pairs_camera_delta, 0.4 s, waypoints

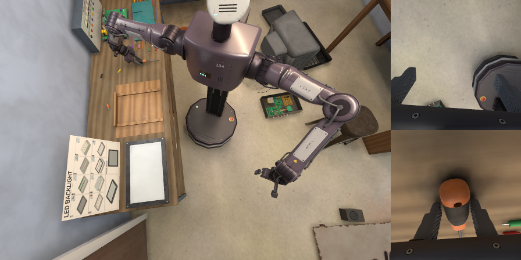R -440 -535 1355, 49 21 85, -10 -95 29, 40. L 393 260 959, 3 29 96, -93 -35 14, 110. Base. Camera 1903, -3 -29 -96

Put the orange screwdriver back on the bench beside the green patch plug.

R: position x=+0 y=-1 z=-6 rotation rx=-0.1 ry=+0.0 rz=+0.0 grip=+12 | L: position x=+0 y=+0 z=+0 | base forward=+0 left=+0 turn_left=+0.0
